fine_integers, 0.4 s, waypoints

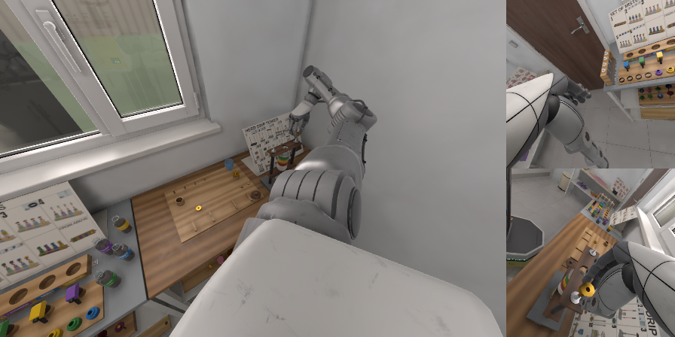R 178 -836 314, -1 1 -100, 58 82 0, 19, tips 15 30 134, 26 66 136, 7 66 135, -11 46 60. L 451 509 373, 0 0 -100, -100 0 0, 104, tips 9 10 133, 25 -112 135, 6 -113 135, -11 -113 131. Base. Head -66 44. Camera 85 -76 774, 29 -66 -70, -91 -40 0
17817,-83581,31350,-9454,-29842,-58,1940,1526,3025,13371,2604,6620,13561,705,6552,13517,-1068,4621,6029,45111,50940,37259,-22180,22207,26,10370,876,999,13307,2487,-11243,13486,649,-11259,13531,-1133,-11327,13128,0,0,0,-11545,7689

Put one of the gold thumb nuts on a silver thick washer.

17884,-83628,29132,-9431,-29771,-171,450,1515,4051,13146,2475,5928,13356,657,6217,13390,-1065,4595,6057,45154,50908,37262,-22190,22217,10,10370,876,999,13307,2487,-11243,13486,648,-11259,13531,-1133,-11327,13127,3,17,2,-11540,7690
